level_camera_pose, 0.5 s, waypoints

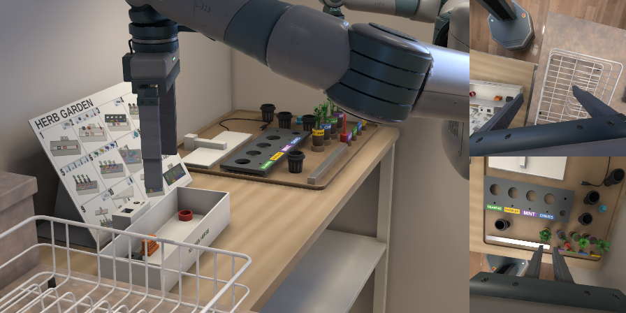R 255 513 2019, 0 100 -1, 40 1 92, 24. L -112 365 1021, 0 100 0, -7 0 -100, 128. Base. Camera 697, -1 33 94, 100 2 0
R564628755500600499540501592024 L472591505500600500493500400128 B500500500

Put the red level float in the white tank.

R577644774500600500541500591024
